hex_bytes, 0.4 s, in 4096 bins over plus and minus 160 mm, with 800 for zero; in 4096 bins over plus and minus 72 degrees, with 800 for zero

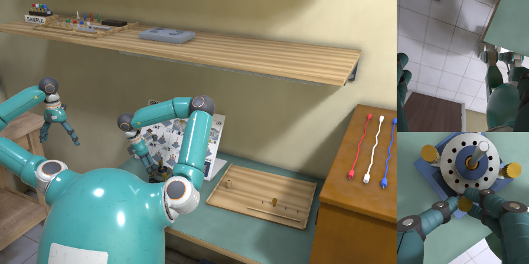R -201 833 1275, 30 95 9, 46 -7 -88, 6, tips 0 -13 145, 12 9 147, -12 12 145. L -564 720 1312, 0 100 0, 98 0 -22, 126, tips 0 75 145, 12 -74 147, -12 -74 147. Camera 1815, 0 46 89, 100 0 0

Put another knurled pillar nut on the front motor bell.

8198037FD7FB7FACE6FFF80080080080080080080081080B8007FF800800800800000800800800800800800800800800
